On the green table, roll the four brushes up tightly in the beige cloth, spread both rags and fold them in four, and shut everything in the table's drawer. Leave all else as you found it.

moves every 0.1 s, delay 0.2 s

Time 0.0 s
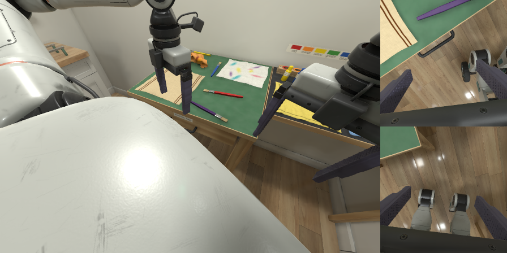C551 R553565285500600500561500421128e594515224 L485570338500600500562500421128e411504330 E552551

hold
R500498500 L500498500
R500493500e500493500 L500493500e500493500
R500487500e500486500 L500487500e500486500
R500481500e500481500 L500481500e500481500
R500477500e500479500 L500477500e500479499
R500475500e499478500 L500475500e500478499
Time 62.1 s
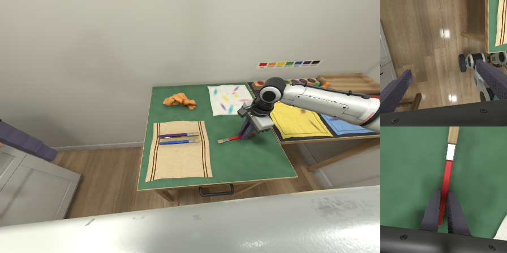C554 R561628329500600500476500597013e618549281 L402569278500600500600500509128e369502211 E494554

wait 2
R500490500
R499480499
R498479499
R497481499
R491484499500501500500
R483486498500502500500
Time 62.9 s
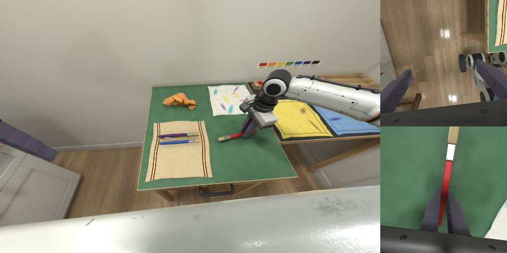C554 R561620329500600500476500597013e619546281 L402569278500600500600500509128e369502211 E494554

R471486497500503500500
R462487496500503500500
R455489495500503500500e473499526
R452491494500503500500
R453494494499503500500
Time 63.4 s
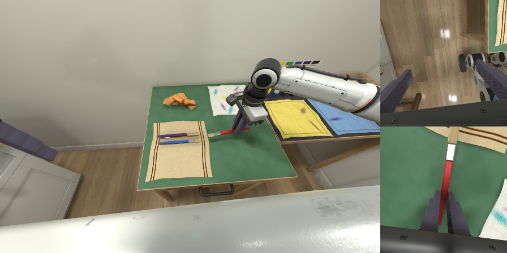C554 R543612327500600500481500598013e610546291 L402569278500600500600500509128e369502211 E494554

R454496495499503501500
R456499496500503501500
R456502496501503500500
R455505496
R454507496500502501500
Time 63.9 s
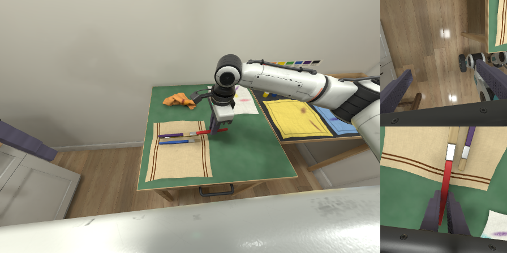C554 R518611324500600500487500599013e590548303 L402568278500600500600500509128e369502211 E494554

R456508496500503501500
R461509496500503501500e465503507
R471510497500503501500
R482510499
R492513499501501500500
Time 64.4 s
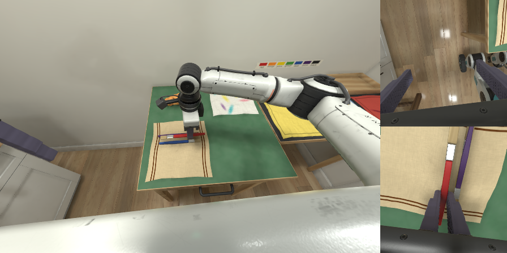C554 R496615322500600499492501600013e570551308 L402569278500600500600500509128e369502211 E494554

R497514500
R499514500
R500513500
R501510500
R500506500
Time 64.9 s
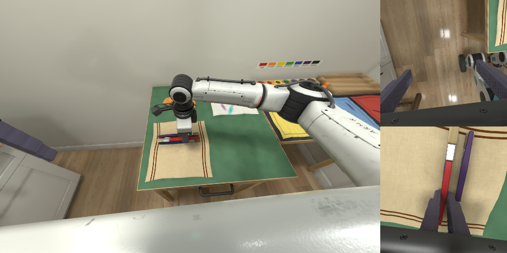C554 R494623322500600500493500600013e567554307 L402569278500600500600500509128e369502211 E494554

R500504500
R500503500
hold
hold
hold
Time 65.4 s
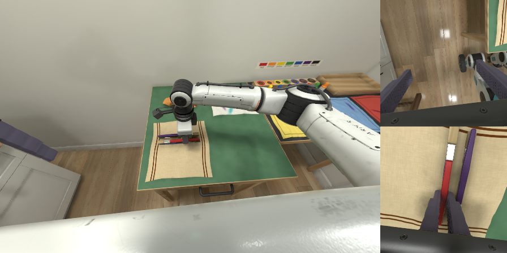C554 R494625322500600500493500600013e567556307 L402569278500600500600500509128e369502211 E494554

R500500500500500500510
R500500500500500500508
hold
hold
hold
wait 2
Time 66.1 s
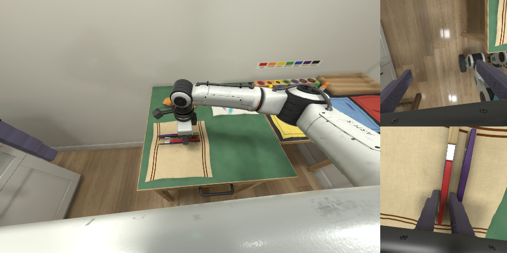C554 R494625322500600500493500600021e567556307 L402569278500600500600500509128e369502211 E494554

hold
R499491500
R498484500
R499489500
R500497500
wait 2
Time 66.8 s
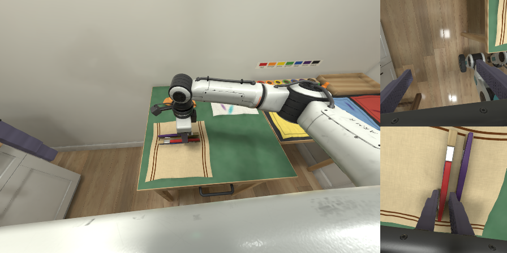C554 R493621322500600500493500600021e567554308 L402569278500600500600500509128e369502211 E494554

R495499502500500500540
R491499504500500500540
R489499505500500500540
R490499506500500500540
R489499505500500500540
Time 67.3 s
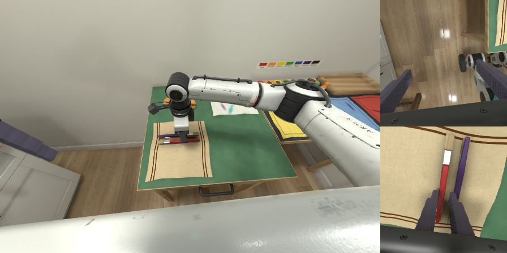C554 R490621323500600500493500600021e564553308 L402569278500600500600500509128e369502211 E494554

R490499505500500500524
R494499503
hold
hold
hold
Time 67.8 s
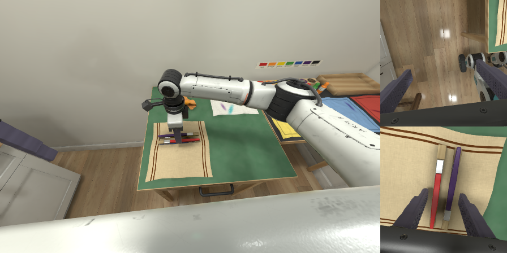C554 R486620325500600500493500600061e559553308 L402569278500600500600500509128e369502211 E494554

hold
hold
R500505500
R500510500
R500512500
R500511500
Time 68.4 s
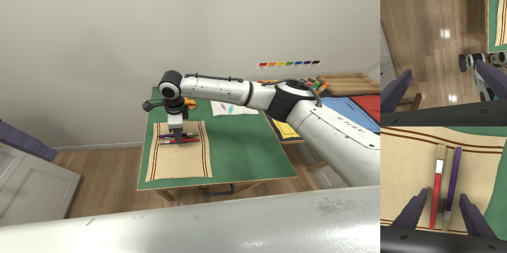C554 R486622325500600500493500600064e559554308 L402569278500600500600500509128e369502211 E494554

R500511500
R500510500
R500506500
R500502500
hold
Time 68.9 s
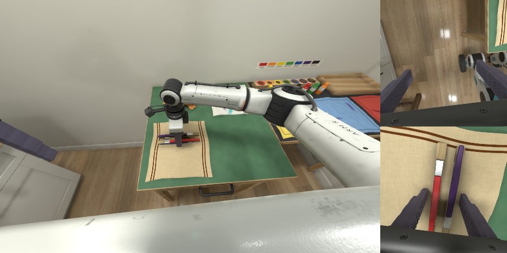C554 R486627325500600500493500600064e559557307 L402569278500600500600500509128e369502211 E494554

hold
R500500500500500500497
R500500500500500500496
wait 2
R500500500500500500497
hold
R500500500500500500497
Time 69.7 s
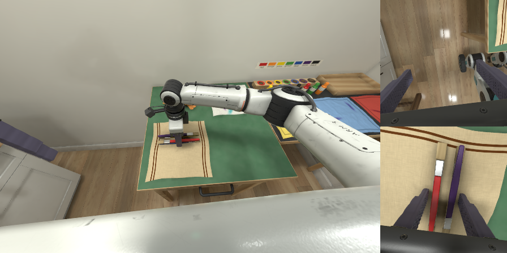C554 R486628325500600500493500600057e559557307 L402569278500600500600500509128e369502211 E494554

hold
R499500500500500500497
hold
R500500500500500500497
hold
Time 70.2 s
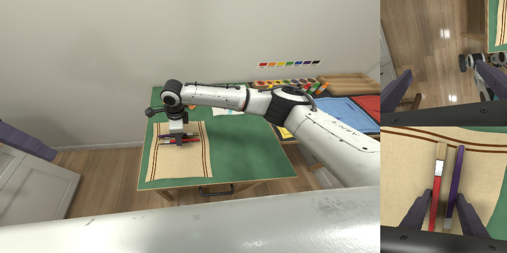C554 R486628325500600500493500600051e559557307 L402569278500600500600500509128e369502211 E494554

R500500500500500500497
R500500500
R500500500500500500497
hold
R500500500500500500497
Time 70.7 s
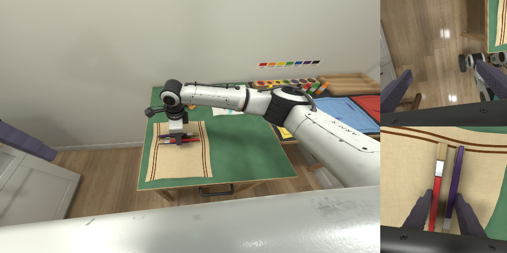C554 R486628325500600500493500600042e559557307 L402569278500600500600500509128e369502211 E494554

hold
R500500500500500500497
hold
R500500500500500500497
hold
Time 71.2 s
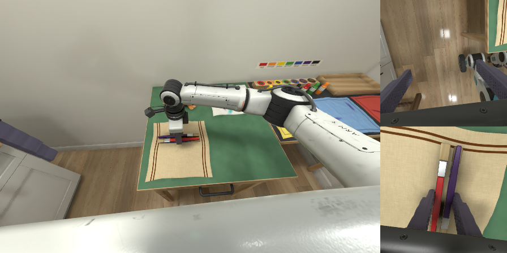C554 R486628325500600500493500600036e559557307 L402569278500600500600500509128e369502211 E494554

R500500500500500500497
hold
R500500500500500500497
hold
R500500500500500500497
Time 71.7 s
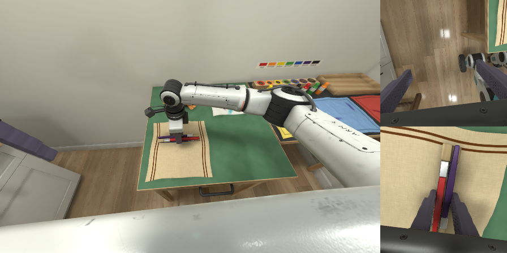C554 R486628325500600500493500600027e559557307 L402569278500600500600500509128e369502211 E494554

hold
hold
R500500500500500500496
hold
hold
hold
R500500500500500500509
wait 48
R500500500500500500518
hold
hold
hold
hold
hold
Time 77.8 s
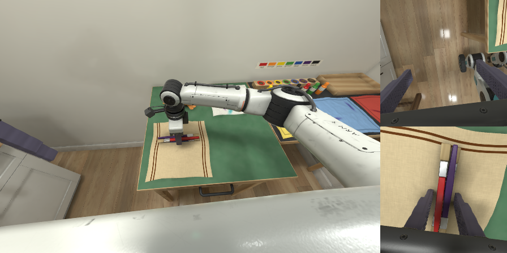C554 R486628325500600500493500600045e559557307 L402569278500600500600500509128e369502211 E494554

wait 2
R500488500
R500477500
R500477500e502486504
R501482500500501500500
R502488501500508500500
R504493504500514500500
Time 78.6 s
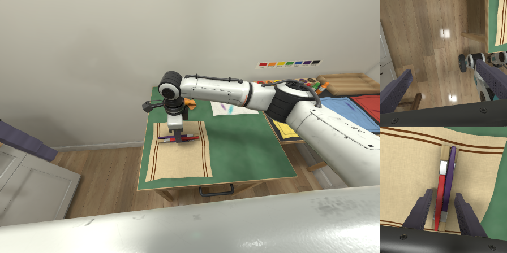C554 R486619325500600500493500600045e560552309 L402569278500600500600500509128e369502211 E494554

R507496506500517500500
R509496508500518500500
R512496510500517500500
R514497512500517500500
R515498514500517500500
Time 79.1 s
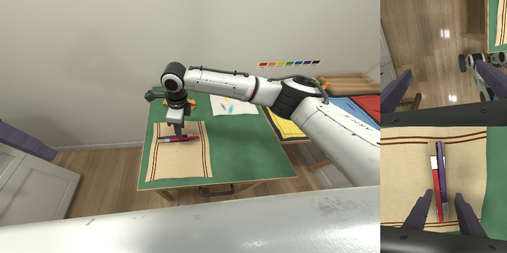C554 R489616328500600500518500598045e562551308 L402569278500600500600500509128e369502211 E494554

R515498514500517500500
R515498514500517500500
R514498513500517500500
R512499512500517500500
R511500511500517500500
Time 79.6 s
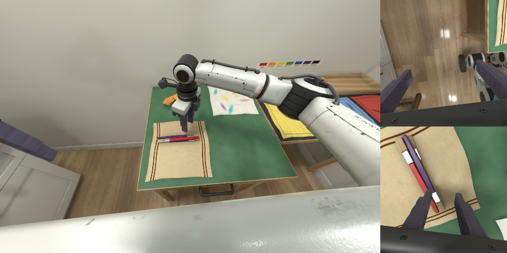C554 R498614336500600500552500586045e568551308 L402569278500600500600500509128e369502211 E494554

R509500510500516500500e502497501
R507501509500516500500
R507502509500517500500
R507503509500517500500
R507504509500516500500
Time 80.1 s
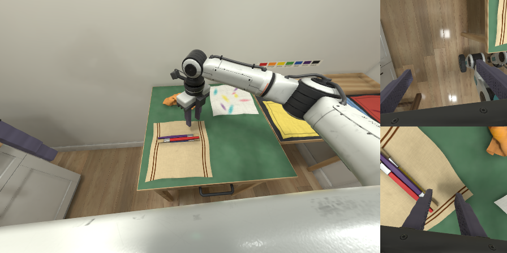C554 R503614341500600500576500564045e571551308 L402569278500600500600500509128e369502211 E494554

R506505508500516500500
R505506508500516500500
R505507508500516500500
R504507508500516500500
R504508508500517500500
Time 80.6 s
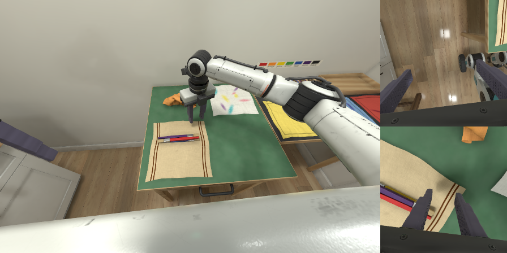C554 R507617346500600500593500537045e571553307 L402569278500600500600500509128e369502211 E494554

R504509507500517500500
R503509506500515500500
R502505504501509499500
hold
R500500500500500500500
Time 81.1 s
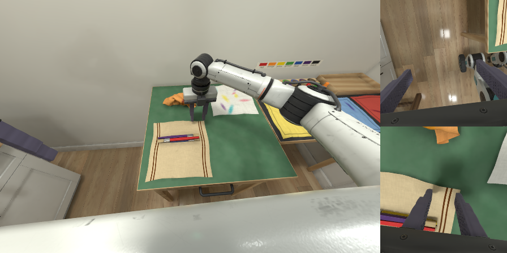C554 R509622350500600500600500508045e570556307 L402569278500600500600500509128e369502211 E494554

hold
hold
L500500501
L499501503501499498500
L498503506502497497500e495512499
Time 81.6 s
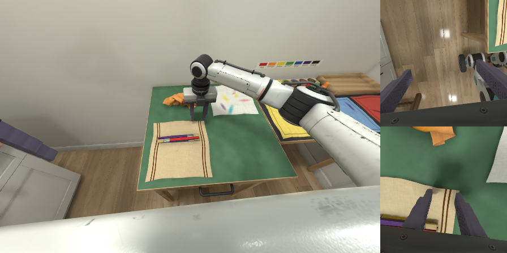C554 R509622350500600500600500507045e570556307 L402569278500600500600500509128e369502211 E494554

L497505508502496496500e494516501
L497507511502495494500e493520502
L497510514502494492500e491527504
R500499500 L497512517502493491500e491530506
L498515520502493491500e492532510
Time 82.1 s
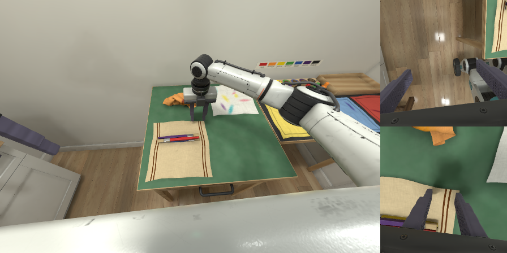C554 R509622350500600500600500507045e570555307 L401571283509600504598491516128e365512211 E494554

L501518523502494491500e492538513
L505522525501494490500e494539518
L510524528500495490500e496541524
L515526530499496491500e500540530
L521527532498498492500e504537535
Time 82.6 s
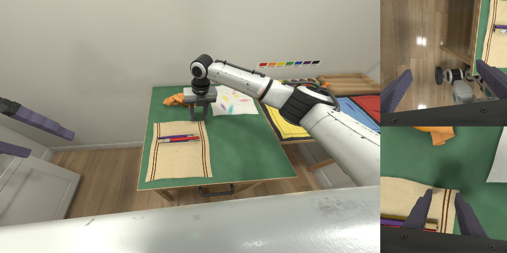C554 R509622350500600500600500507045e570555307 L402581295527596508592472528128e362533221 E494554

L526528533498499494500e508533539
L531528533497501496500e512529543
L536526533497503498500e516523547
L540523532497504500500e520518548
L542520530497505502500e524513549
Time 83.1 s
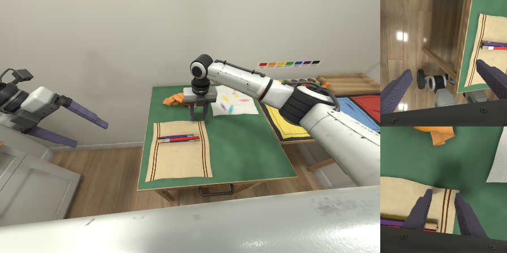C554 R509622350500600500600500507045e570555307 L416597313539592503587462531128e367551244 E494554

L541517528498506505500e526507547
L539514527499506507500e528501545
L537511525500506509500e529496541
L533508522502506510500e530493538
L529506520502506510500e529490533
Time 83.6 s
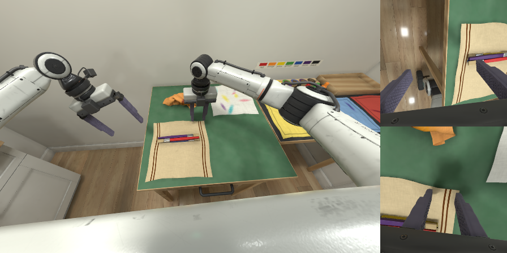C554 R509622350500600500600500507045e570555307 L439607329531595494593471523128e383554271 E494554

L524503518503506510500e528488529
L520501517504505510500e526488524
L517499515504504510500e524488520
L513498513503503509500e521488516
L509498510503503507500e516492511
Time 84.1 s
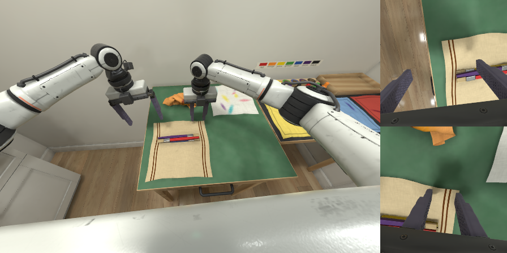C554 R509622350500600500600500507045e570555307 L453609339510599496599490511128e399548286 E494554

L506498507503502504500e510494507
L503499505502501502500
L501499502501500501500
L501500500
hold
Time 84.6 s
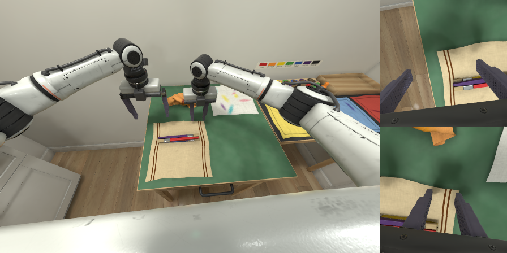C554 R509622350500600500600500507045e570556307 L457608344500600500600500507128e404545290 E494554

hold
L503509502500500500460
L505518504500500500460
L506521505500500500460
L506520505500500500500
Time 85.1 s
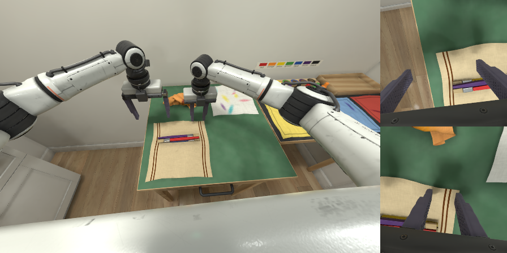C554 R509622350500600500600500507045e570556307 L458612344500600500600500507128e406546290 E494554

L506521505
L505519505500500500460
L503512503500500500460
L501504501500500500478
hold
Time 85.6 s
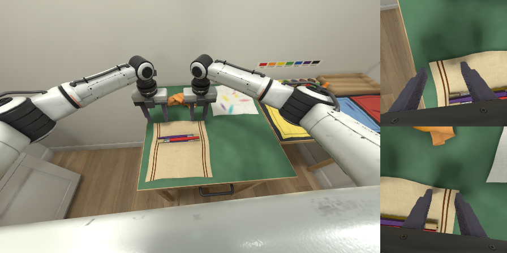C554 R509622350500600500600500507045e570555306 L461622347500600499600500507048e411551291 E494554

hold
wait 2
R500506500 L500505501
R500511500 L500510502
R500512500 L500512502
R500510500 L500510501
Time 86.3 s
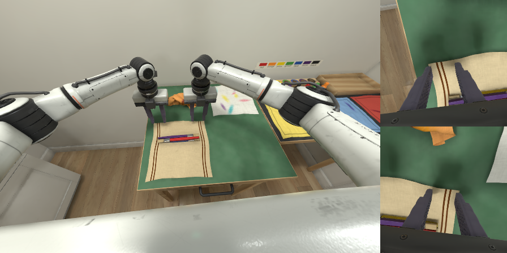C554 R509623350500600500600500507045e570556307 L461623347500600499600500507046e411551292 E494554

R500508500 L499508500
R500506500e501499500 L499506500
R500505500 L500505500
R500503500 L500504500
R500502500
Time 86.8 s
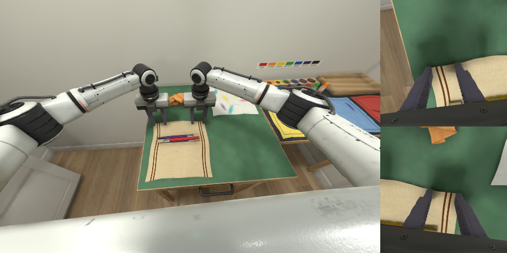C554 R509628350500600500600500507045e570558306 L461628348500600499600500507046e412554291 E494554

R500501500 L500501500
hold
hold
R497500500500500500495 L503501500500500500495
R494500500 L506501500
R495500500500500500495 L505501500500500500495
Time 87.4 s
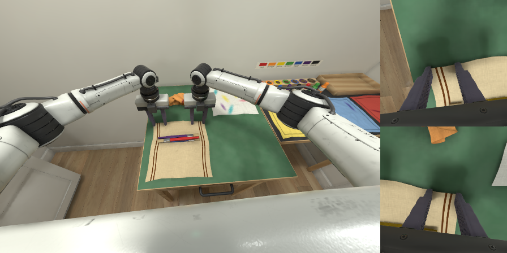C554 R509629350500600500600500507045e569558306 L461629348500600499600500507046e412554291 E494554

hold
R500501500500500500495 L500501500500501500495
hold
R500500500500500500496 L500501500500500500496
hold
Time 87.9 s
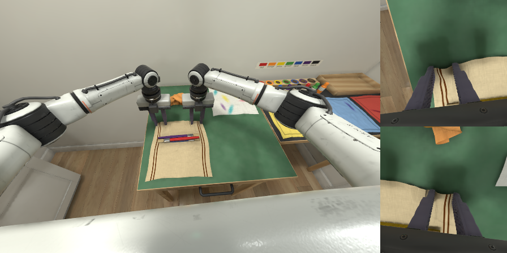C554 R507629350500600500600500507035e568558306 L462629348500600500600500507036e413554292 E494554

hold
R497501500500500500495 L503501500500500500495
R495501500 L506501501
R496500500500500500495 L505501501500500500495
Le500497501
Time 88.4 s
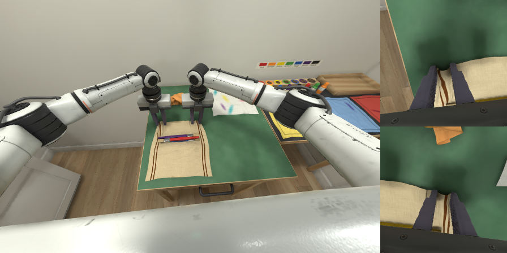C554 R506629350500600500600500507026e567558306 L464629348500600500600500507027e414554292 E494554

R499500500500500500496 L500501500500500500495
hold
hold
R497501500500500500495 L502501500500500500495
R494501500 L505501501
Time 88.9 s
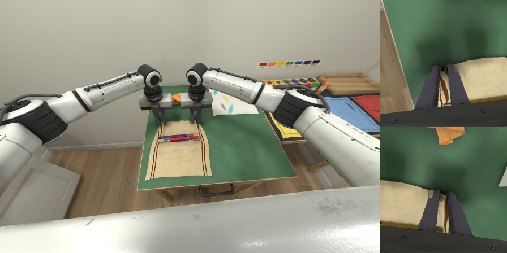C554 R506628350500600500600500507017e567558306 L464628348500600500600500507017e415553292 E494554

R496500500500500500496 L504501501500500500497
hold
R500501500500500500497 L500501500500500500497
hold
L500502501500500500497
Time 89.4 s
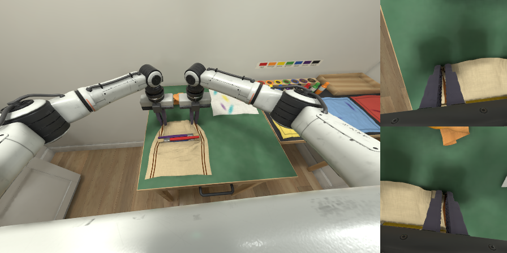C554 R504628350500600500600500507007e565558307 L466628348500600500600500507004e416553293 E494554

hold
R500500500 L500501500501500500500
R500495500503500501500 L500496499504500500504
R500490499506500501500 L500491497506500500500
R500487497508500501500 L500488495507500500500
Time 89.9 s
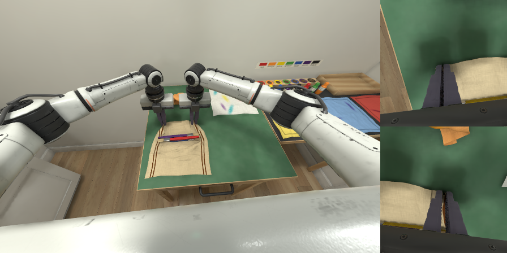C554 R504628350500600502600500507007e567558306 L466627348500600502600500507003e414553292 E494554

R500487495508500500500 L500487495508500500500
R500488494508500500500 L501487494509500500500
R501488493508500501500 L501488492509500501500
R501488491509500501500 L500488491508500501500
R501488490509500501500 L500488490508500501500
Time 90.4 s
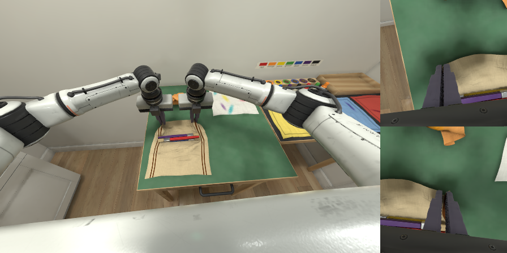C554 R504621347499598518600500507007e574557305 L466621344499598518600500507003e405551289 E494554

R501489490508500500500e511497498 L500489490508500501500
R501491489508500500500e509495499 L501491489509500501500
R501492489510500501500 L501492489510500500500
R500493488510500501500 L501493488510500500500
R501494487510500500500 L501494488510499501500
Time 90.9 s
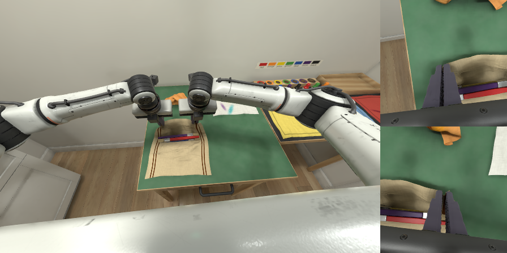C554 R505615341497593535600500507007e581556304 L466615338498593536600500506003e398551285 E494554

R501495487510500500500 L501495487510500501500
R501496487511500501500 L500496486510500501500e495501496
R501496487510500501500 L500497487510500501500
R501498492505500500500 L501497493
hold
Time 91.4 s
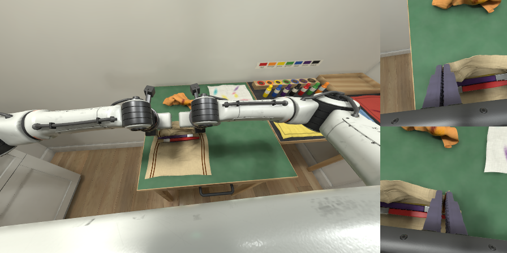C554 R505612334496584554600500507007e583558303 L467612331497584553600500507003e395552283 E494554

R500500500500500500500
R500500500 L500500500500500500500
hold
hold
hold
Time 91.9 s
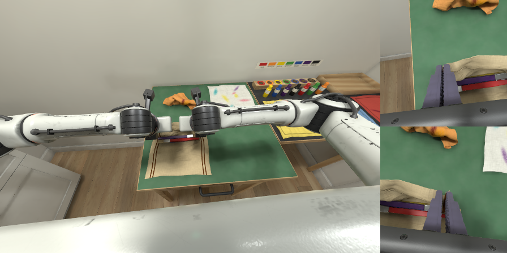C554 R505612333496584555600500507007e583558303 L467612331496584554600500507003e395552282 E494554

R500500495504500500500 L500501495504500500500
R501501490508500500500 L501502490508500501500
R501503489510500501500 L501503489510500501500
R501504490510500501500 L501503490510500501500
R501504491509500501500 L500504491509500501500
R500504492509500500500 L501505491509500501500
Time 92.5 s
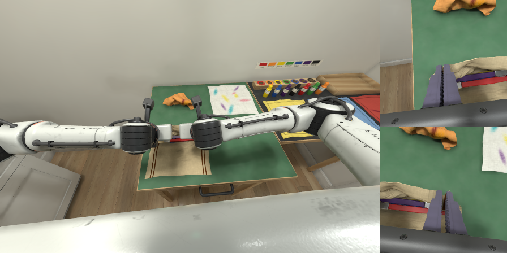C554 R506613329495577564600500507007e582562301 L467613327496577564600500507003e395556281 E494554

R500506492510500500500 L501506492510500501500
R500508492510500501500e493509497 L500507493510500501500e505512498
R501509494509500501500 L501509494509500500500e506511498
R501509495508500501500 L501509495509500500500
R500506496505500500500 L500506496
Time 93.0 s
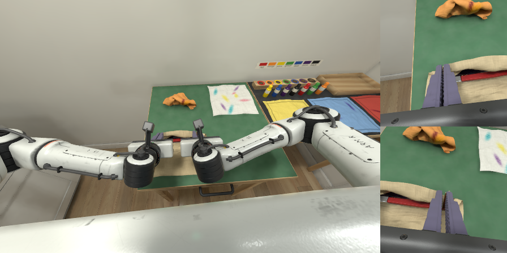C554 R506616325494563577600500507007e579567300 L467616322495564577600500507003e397563279 E494554

R500502498502500500500
L500500500500500500500
hold
hold
hold
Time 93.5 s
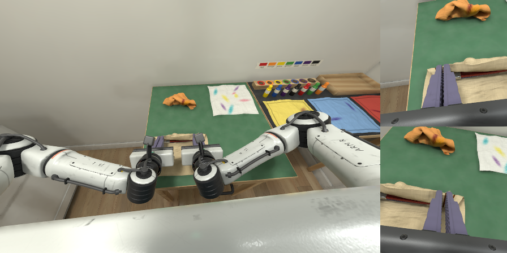C554 R506618323494558581600500507007e578569299 L468618321495559581600500507003e398565279 E494554

R500501498501500500500 L500502498501500500500
R500503496502500500500 L500503496502500500500
R501504495502500500500 L500504495502500500500
R501504495502500500500 L500504495502500500500
R500505495502500500500 L500505495502500501500
